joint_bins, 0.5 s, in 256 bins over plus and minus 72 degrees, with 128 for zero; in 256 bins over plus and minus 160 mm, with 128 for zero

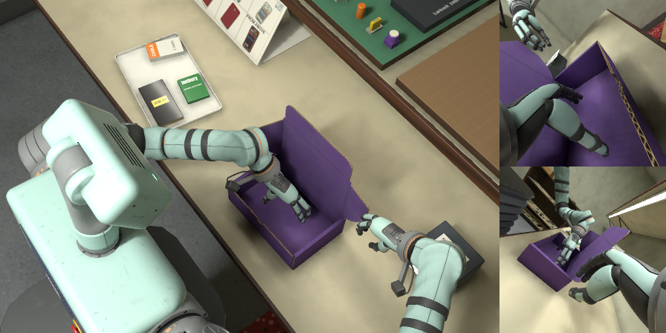R joints 46 53 -34 86 139 -83 -41, 486 -170 138, -2 33 -94, 1 94 33, 22, tips 13 22 104, 18 56 105, 3 57 106. L joints 33 25 -36 106 72 -84 12, 427 25 29, 1 -3 -100, -43 90 -3, 81, tips 13 11 103, 18 -89 104, 3 -89 105. Torso joints 295. Base. Camera -35 -470 1312, 31 42 -85, 81 -59 0

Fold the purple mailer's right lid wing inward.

135 89 158 67 151 86 108 68 128 128 128 128 128 128 128 128 128 124 125 128 122 123 133 121 255 128 128 128 128 128 128 128 128 128 128 128 128 128
